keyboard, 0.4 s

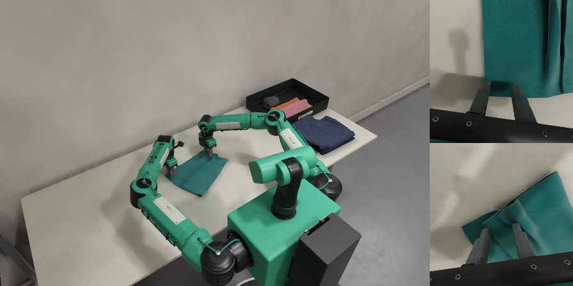R -74 1152 1257, 1 100 -1, 56 -2 -83, 36. L -272 1157 1117, 0 100 0, 57 0 -82, 34. Base. Camera 2039, -2 65 76, 100 3 0

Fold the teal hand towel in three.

R> a3 r8 w1 q1 L> a1 w1 q1
